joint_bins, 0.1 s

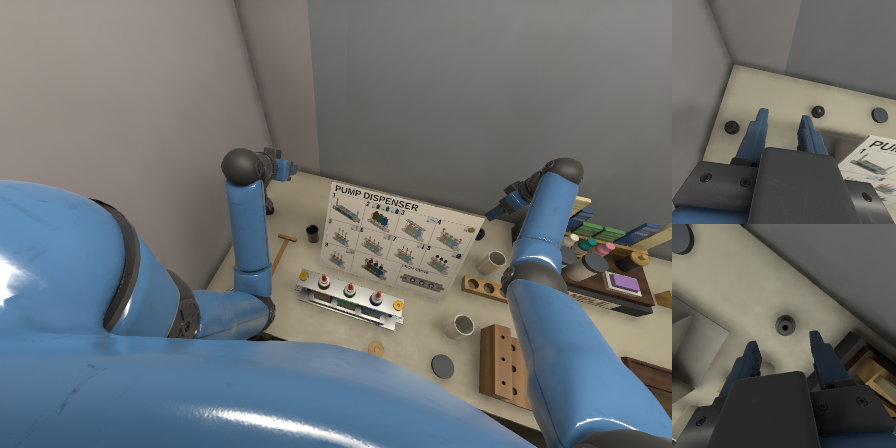R joints 14 45 54 10 -94 -59, 696 -329 953, 14 15 -98, 72 -69 0, 60. L joints 17 9 133 11 -97 -9, 543 313 1098, 71 2 -71, 3 -100 0, 38. Torso joints 720. Base. Head 18 58. Camera 96 21 1631, 50 16 -85, 31 -95 0

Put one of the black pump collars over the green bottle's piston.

128 128 127 128 129 128 163 128 127 128 128 129 128 102 121 128 128 128 128 128
